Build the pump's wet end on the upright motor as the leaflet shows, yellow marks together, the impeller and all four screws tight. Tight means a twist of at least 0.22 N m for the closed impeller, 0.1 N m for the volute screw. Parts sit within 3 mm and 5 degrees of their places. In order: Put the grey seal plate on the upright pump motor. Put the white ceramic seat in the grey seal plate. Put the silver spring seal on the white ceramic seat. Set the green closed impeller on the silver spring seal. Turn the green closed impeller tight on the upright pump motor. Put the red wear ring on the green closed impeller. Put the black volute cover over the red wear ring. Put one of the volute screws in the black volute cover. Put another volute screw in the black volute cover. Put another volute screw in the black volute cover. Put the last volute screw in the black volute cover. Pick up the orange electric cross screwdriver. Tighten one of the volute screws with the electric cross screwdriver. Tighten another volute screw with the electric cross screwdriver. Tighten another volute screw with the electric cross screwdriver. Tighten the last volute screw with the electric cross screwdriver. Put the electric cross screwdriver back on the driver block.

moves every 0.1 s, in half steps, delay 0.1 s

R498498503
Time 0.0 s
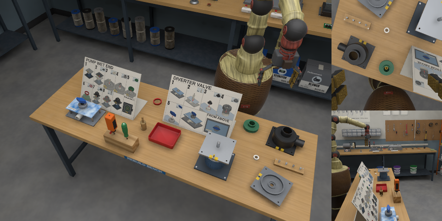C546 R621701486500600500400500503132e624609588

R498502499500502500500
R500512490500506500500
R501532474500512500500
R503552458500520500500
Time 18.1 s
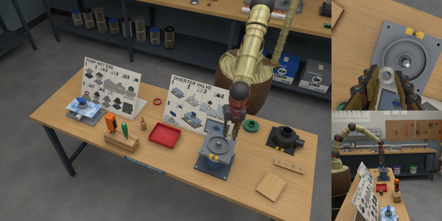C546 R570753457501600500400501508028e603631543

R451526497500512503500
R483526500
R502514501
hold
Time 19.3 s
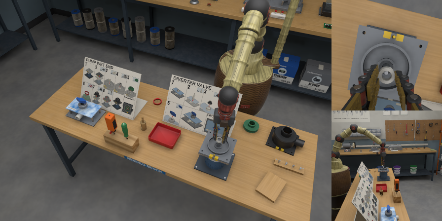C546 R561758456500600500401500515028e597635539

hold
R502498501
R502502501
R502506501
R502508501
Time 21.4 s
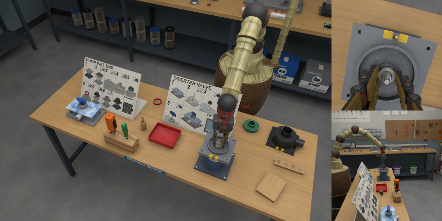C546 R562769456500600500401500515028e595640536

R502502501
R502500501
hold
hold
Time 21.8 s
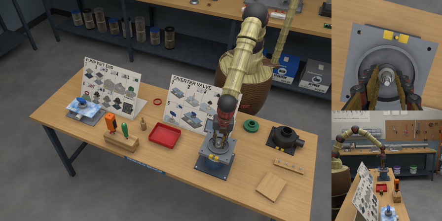C546 R562769456500600500401500515028e595640535

R502498501500500500511
hold
R500496503
R502496504
hold
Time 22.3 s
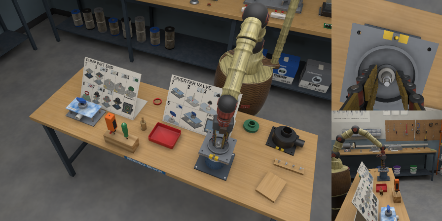C546 R561769456500600500401500515039e595640535

hold
hold
R502496501
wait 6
R502496504
hold
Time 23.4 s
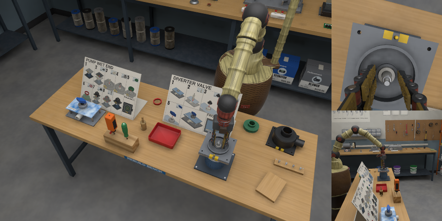C546 R562769456500600500401500515039e595640536

hold
hold
R502488501
R502476501
R502458501
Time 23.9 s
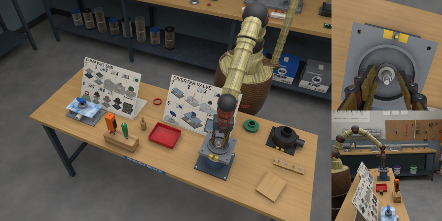C546 R561768456500600500401500515039e595639536

R502444504
R502436504
R503438502
R502452501
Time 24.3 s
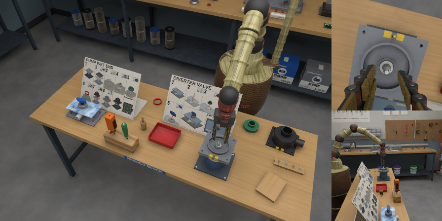C546 R562756456500600500401500515039e598634541

R502470501500500500500
R502486501
hold
hold
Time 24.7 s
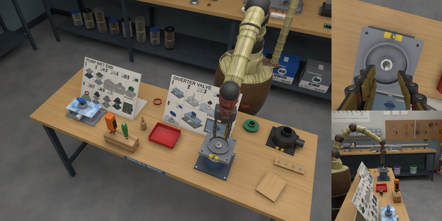C546 R562752456500600500401500515039e598633542

hold
B498495500
B495486500
B491476500
B488467500
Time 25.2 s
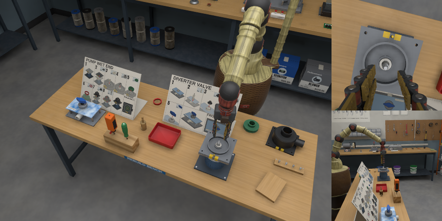C546 R559752457499600500401499515039e593633544

B485459500
B483453500
B482450500
B482448500
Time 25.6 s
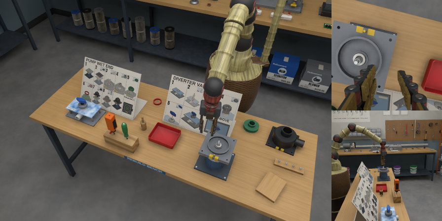C546 R543752463500600500401500515039e580633549

B482449500
B482452500
B484457500
B487464500
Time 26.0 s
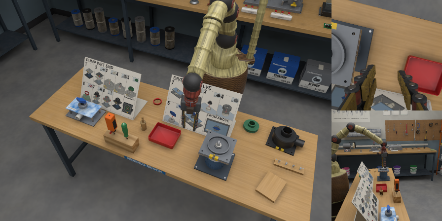C546 R522752472500600500401500515039e559633557

B491473500
B494483500
hold
hold
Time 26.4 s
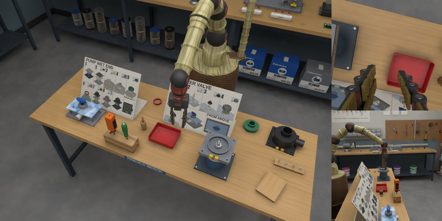C546 R510752476500600500401500515039e547633562

R502496504 B500500500
R491494513500502500500
R477492525500504500509
R462486547500506500500
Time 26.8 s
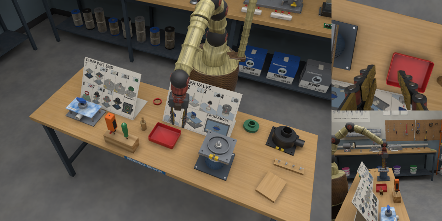C546 R510752477500600500401500516039e546633563

R451482566500508500500
R441478580500510500500
R434476586500510500500
R430478588500512500500
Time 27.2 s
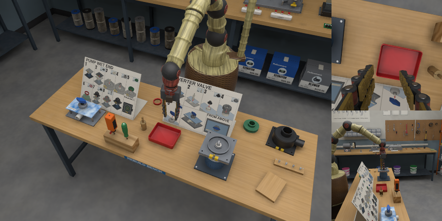C546 R500749489500600500402500521048e544629571

R430478588502512501500
R430478588502512501500
R430476588502510501500
R430478588502510501500
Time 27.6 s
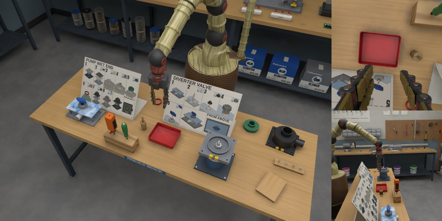C546 R485745507501600499404501529048e540625581

R430476588502512501500
R432478589502512501500
R430476588502512501500
R430476588502512501500
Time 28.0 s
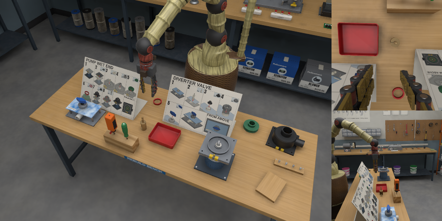C546 R470741525501600499407501537048e537622590

R430476588503512502500
R429478589503512502500
R429480589502510501500
R429484589502510501500
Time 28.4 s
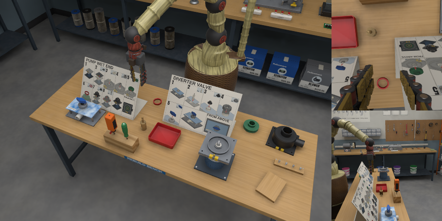C546 R455737544501600499411501545048e533622597

R432486589502512501500
R432488589502512501500
R429492589502512501500
R429496589502512501500
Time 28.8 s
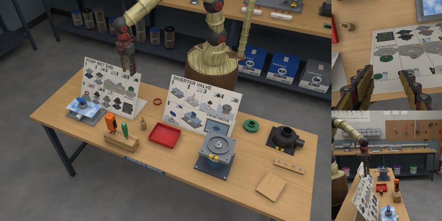C546 R439734562501600499415501552048e526623603

R429496589502512501500
R431496591500512503500
R431496591500512503500
R432496589502512501500
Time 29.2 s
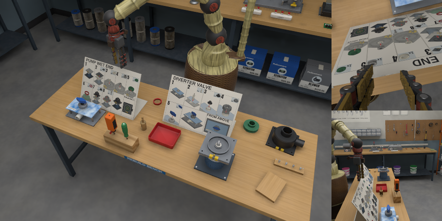C546 R424734581501600499419501559048e517626608

R430496588503512502500
R429498589502510501500
R429498589502510501500
R431500591502512501500
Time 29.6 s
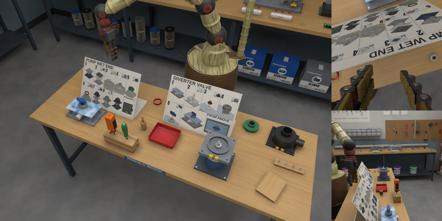C546 R409734599501600499425501566048e507632614

R433506587500512503500
R438526581500512503500
R442550574500510503500
R448572566502508501500
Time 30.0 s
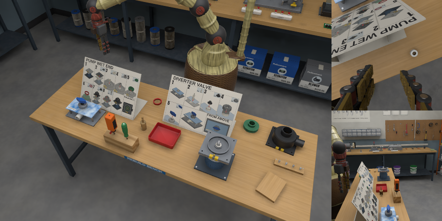C546 R394737617501600499430501572048e495641621

R454582558502508501500
R465594546
R473600538500504503500
R479604529500504503500
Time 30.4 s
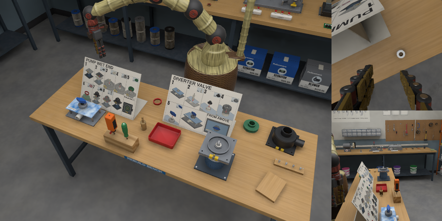C546 R383754630501600500435501576048e484654627

R481604526500504503500
R481606526500504503500
R481606526500504503500
R483602520
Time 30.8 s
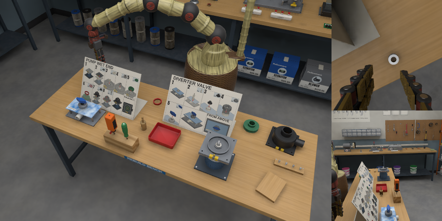C546 R378776636501600500437501578048e476668630

R487590515500502503500
R494564508
R502538501
R504514498
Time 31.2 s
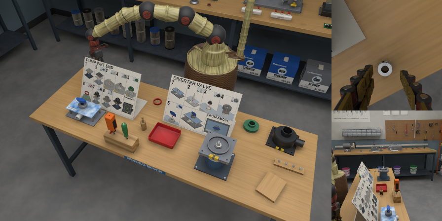C546 R375795640501600500438501579048e470681633

hold
hold
hold
hold
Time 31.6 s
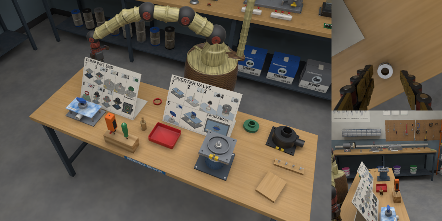C546 R375798640500600500438500579048e470682633

hold
R501496498
hold
hold
R503496500
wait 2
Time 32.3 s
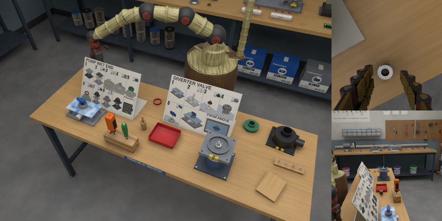C546 R375798639500600500438500579048e470682632

R506506499
R508516499
R508528499
R507532500501500498471
R507532500
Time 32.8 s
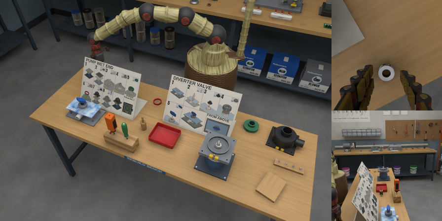C546 R376802639500600500438500579048e469685632

R504522501
R503508500
hold
hold
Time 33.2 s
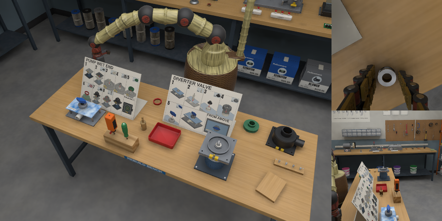C546 R376807639501600500438500579037e469687632

hold
R502484501
R503466500
R505434496
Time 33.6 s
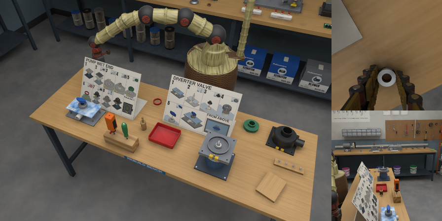C546 R376806639501600500438500579030e469687632

R511410491
R519392484500498500500
R526388477
R530386472500498500500
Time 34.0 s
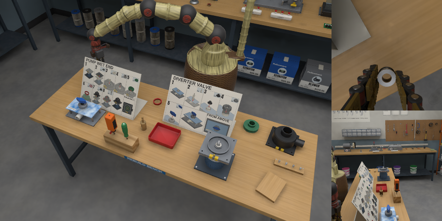C546 R378790637500600500438500578030e473674631

R531386470
R534388470500496497500
R535388468
R539394462500496497500
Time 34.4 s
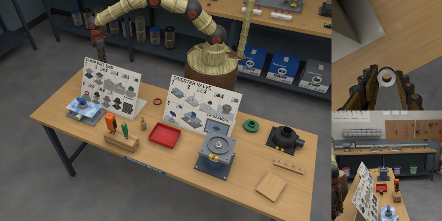C546 R384766631499600501437499577030e483657628

R546398456
R557412447498496499500
R567424437498494499500
R574436430500492497500
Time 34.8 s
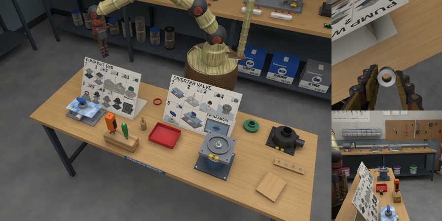C546 R393746622499600500435499576030e494643623

R576444424500494497500
R579460424500494497500
R583474421500492497500
R585486418498492499500
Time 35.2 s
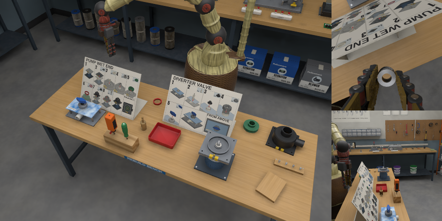C546 R409735607499600500431499573030e508631617

R585492418498492499500
R585496418500492497500
R585496418498494499500
R585496418498494499500
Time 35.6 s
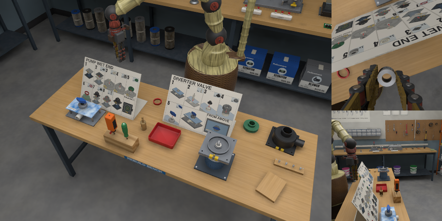C546 R429734587499600501427499568030e524623610

R587496419498492499500
R585496418498492499500
R585498418498492499500
R585500418500492497500
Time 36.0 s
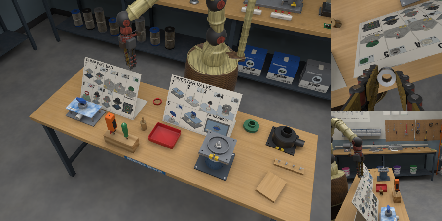C546 R446733570499600501423499564030e535619607

R585500418500492497500
R585502418497494498500
R585506418497494498500
R585508418498492499500
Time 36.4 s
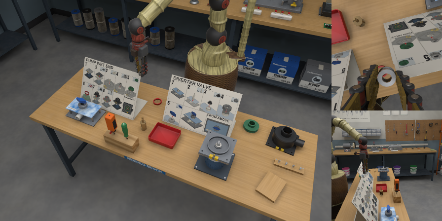C546 R464734552499600501420499560030e543617603

R585510418498492499500
R585510418498492499500
R584512420498492499500
R584514420498492499500
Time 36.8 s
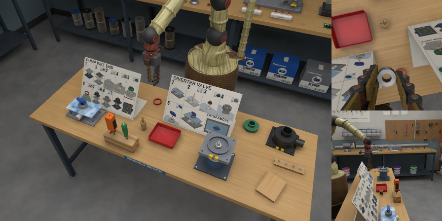C546 R479737537499600501417499556030e547617599

R585514418497494498500
R583512417497494498500
R585512418498492499500
R585514418498492499500
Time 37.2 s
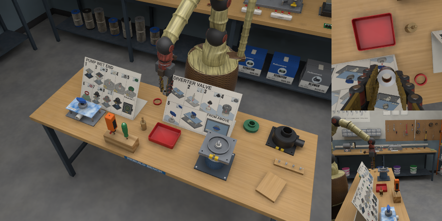C546 R497740520499600501415499552030e551618593

R586514417498492499500
R583512417497492498500
R583512417497492498500
R585514418498494499500
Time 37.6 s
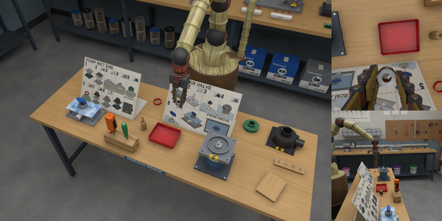C546 R514743503499600501412499547030e554621584

R585514418498494499500
R585514418498492499500
R585514418498492499500
R583514417497492500500
